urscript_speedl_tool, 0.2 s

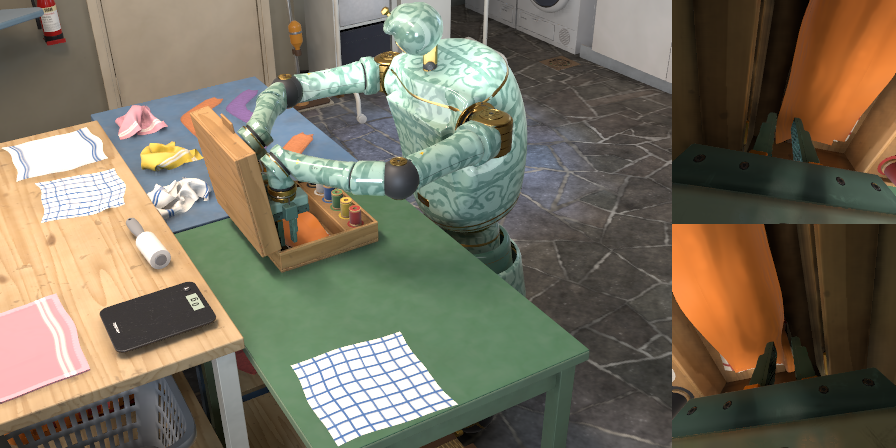R -254 1115 1913, -2 100 -1, -89 -2 -46, 22. L -180 1116 1759, 1 100 0, 89 -1 46, 22. Base. Camera 1966, -3 52 85, 100 5 0

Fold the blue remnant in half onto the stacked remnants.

speedl(in_tool([-0.001, 0.019, -0.005, 0.00, 0.00, 0.00]), a=5) # right
rq_move(204) # right
speedl(in_tool([0.002, -0.019, -0.001, 0.00, 0.00, 0.00]), a=5) # left
rq_move(204) # left
set_base([0.000, 0.000, 0.00])
